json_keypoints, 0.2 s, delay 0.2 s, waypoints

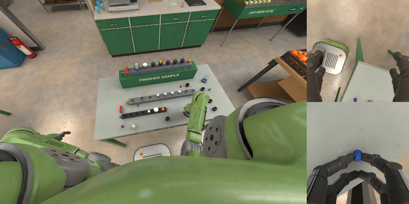R 345 -344 858, 0 0 -100, -61 -79 0, 9, tips 18 -13 146, 18 12 146, -18 6 143, -18 -6 143. L 247 491 968, 0 0 -100, 94 33 0, 126, tips 18 74 147, 18 -74 147, -18 -74 147, -18 74 147. Base. Head -10 62. Camera 95 -11 1639, 46 -8 -88, -18 -98 0
{"right": {"points": [344.4, -343.5, 977.6, 353.5, -332.2, 857.6, 335.7, -355.4, 857.6], "thumb": [18.4, -12.8, 146.0], "index": [18.4, 12.4, 145.6], "middle": [-18.4, 6.1, 143.2], "ring": [-18.4, -6.0, 143.1]}, "left": {"points": [247.1, 491.1, 1088.3, 316.2, 515.4, 968.5, 178.5, 466.5, 968.1], "thumb": [18.4, 74.0, 146.6], "index": [18.4, -74.1, 146.5], "middle": [-18.4, -74.1, 146.5], "ring": [-18.4, 74.1, 146.5]}, "base": [0.0, 0.0, 0.000], "head": [-0.179, 1.079]}

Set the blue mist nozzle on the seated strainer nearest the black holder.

{"right": {"points": [386.2, -354.3, 1023.1, 392.5, -346.5, 903.1, 380.3, -362.4, 903.1], "thumb": [18.4, -2.9, 142.3], "index": [18.4, -1.6, 139.9], "middle": [-18.4, -0.4, 140.3], "ring": [-18.4, 0.4, 140.2]}, "left": {"points": [246.2, 490.6, 1088.4, 315.9, 515.0, 968.9, 177.9, 467.1, 967.9]}, "base": [-0.7, 0.0, 0.000], "head": [-0.181, 1.078]}
